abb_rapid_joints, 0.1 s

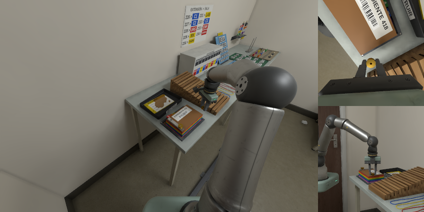R joints 24 28 14 91 -8 62 -115, 567 -132 83, 0 0 -100, 96 30 0, 26. Torso joints 370. Base. Head 0 42. Camera 16 150 588, 74 0 -67, 0 -100 0
MoveAbsJ [24.5,27.7,14.3,90.7,-7.5,62.3,-115.5], vmax, fine, tool0;
g_MoveTo 26.2;
Set_torso [369.7];
Set_base [0.0,0.0,0.0];
Set_head [-0.1,41.9];

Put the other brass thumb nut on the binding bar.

MoveAbsJ [24.4,25.0,16.9,92.4,-8.0,63.6,-121.9], vmax, fine, tool0;
g_MoveTo 1.4;
Set_base [-0.1,0.0,0.0];
